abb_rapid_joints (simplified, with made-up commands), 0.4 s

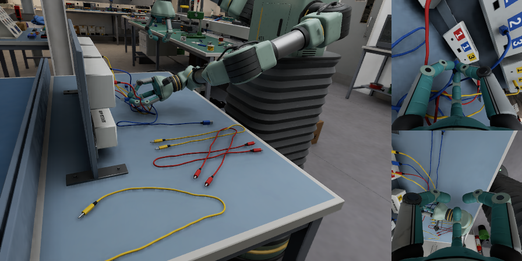R joints 117 41 -108 106 -105 102 51, 483 -208 236, 4 -1 -100, -93 36 -4, 26, tips 0 -22 132, 18 10 132, -18 11 132. L joints 72 7 -109 89 26 -102 -41, 652 -22 73, 97 1 -24, 24 -4 97, 7, tips 0 7 145, 12 -7 146, -12 -8 146. Torso joints 399. Base. Camera 828 814 384, -41 -79 -46, -90 43 8
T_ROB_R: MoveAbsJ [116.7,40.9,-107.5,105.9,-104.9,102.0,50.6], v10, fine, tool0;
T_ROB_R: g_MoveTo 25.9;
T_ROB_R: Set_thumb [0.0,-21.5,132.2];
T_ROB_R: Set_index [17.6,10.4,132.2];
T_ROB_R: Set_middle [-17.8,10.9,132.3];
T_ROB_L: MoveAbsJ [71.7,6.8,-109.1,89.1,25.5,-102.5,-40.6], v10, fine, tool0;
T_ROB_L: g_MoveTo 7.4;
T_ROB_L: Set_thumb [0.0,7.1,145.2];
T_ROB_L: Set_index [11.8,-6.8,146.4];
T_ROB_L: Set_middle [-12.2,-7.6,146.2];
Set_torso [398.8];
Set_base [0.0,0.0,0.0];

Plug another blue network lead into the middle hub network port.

T_ROB_R: MoveAbsJ [115.8,48.3,-104.2,114.0,-107.3,106.8,93.9], v150, fine, tool0;
T_ROB_R: g_MoveTo 25.8;
T_ROB_R: Set_thumb [0.0,-21.4,132.2];
T_ROB_R: Set_index [17.5,10.3,132.2];
T_ROB_R: Set_middle [-17.6,10.7,132.2];
T_ROB_L: MoveAbsJ [72.9,4.9,-111.1,80.6,23.0,-92.9,-42.3], v100, fine, tool0;
T_ROB_L: g_MoveTo 0.0;
T_ROB_L: Set_thumb [0.0,-4.9,138.2];
T_ROB_L: Set_index [-6.2,3.2,135.4];
T_ROB_L: Set_middle [5.8,3.4,135.2];
Set_base [-0.1,0.0,0.0];
